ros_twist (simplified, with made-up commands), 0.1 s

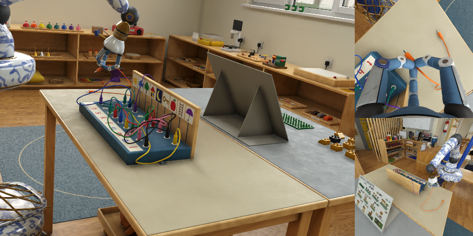R 427 -202 893, -20 35 -91, 98 4 -20, 2, tips 0 -7 130, 9 4 133, -8 3 133. Base. Camera -654 -1544 1244, 73 61 -30, 66 -74 12

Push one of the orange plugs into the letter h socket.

twist: {linear: {x: -0.102, y: -0.164, z: 0.054}, angular: {x: 0.24, y: -0.90, z: 0.45}}
gripper: {position: 0.000}
thumb: {thumb_x: 0.000, thumb_y: 0.000, thumb_z: 0.000}
index: {index_x: 0.000, index_y: 0.000, index_z: 0.000}
middle: {middle_x: 0.000, middle_y: 0.000, middle_z: 0.000}
cmd_vel: {linear: {x: 0.000, y: 0.000}, angular: {z: 0.00}}
